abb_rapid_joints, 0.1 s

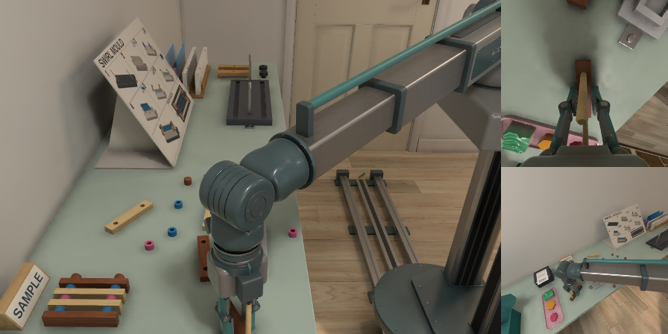R joints -45 86 219 199 0 -86 -71, 664 624 16, 0 0 -100, -89 -45 0, 21. Torso joints 680. Camera 649 1088 554, 0 -86 -50, -100 0 1
MoveAbsJ [-45.5,85.7,218.6,199.2,0.0,-85.6,-71.3], vmax, fine, tool0;
g_MoveTo 20.9;
Set_torso [679.9];

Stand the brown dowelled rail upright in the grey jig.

MoveAbsJ [-44.2,87.0,206.8,187.5,0.0,-86.9,-68.5], vmax, fine, tool0;
g_MoveTo 0.0;
